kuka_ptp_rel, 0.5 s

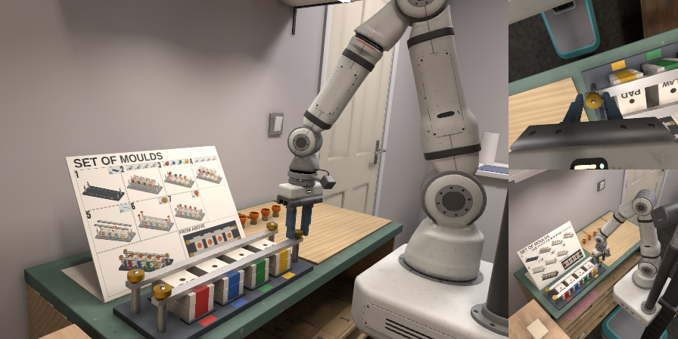R joints -19 10 141 0 29 -151, 360 101 972, 0 0 -100, 19 98 0, 37. Torso joints 545. Base. Camera -123 848 1286, 64 -75 -18, -75 -66 6

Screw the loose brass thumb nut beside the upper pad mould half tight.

GRIP(22.2)
